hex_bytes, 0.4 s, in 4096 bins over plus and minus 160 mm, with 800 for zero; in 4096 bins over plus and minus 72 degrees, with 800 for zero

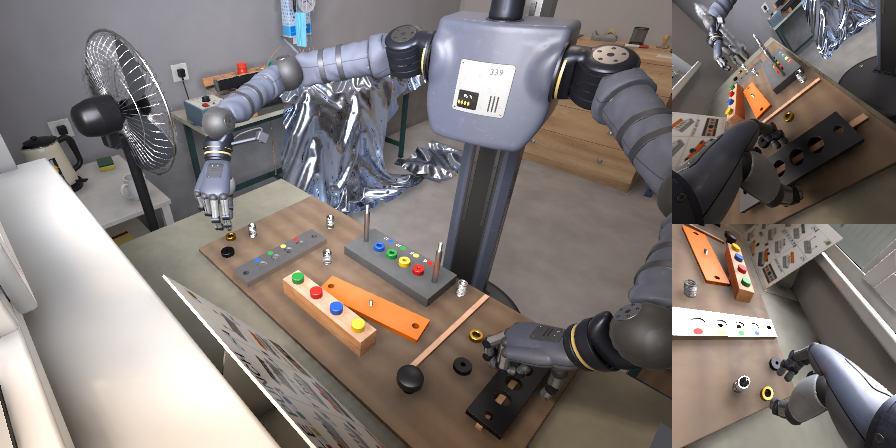R -259 528 787, 0 100 -3, -1 -3 -100, 32, tips 15 23 125, 24 71 125, 6 70 125, -10 40 66, -22 39 59. L 286 561 392, -1 100 0, 69 1 -72, 66, tips 15 -6 125, 24 -87 125, 6 -87 125, -10 -40 66, -22 -39 59. Base. Camera 596, -1 57 82, 100 1 0

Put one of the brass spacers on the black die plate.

800800800800800800A998008008008008008008008008008008008008008008007FE7FA80680080080079E7FF783800801886800801882800800800800800800800800800800
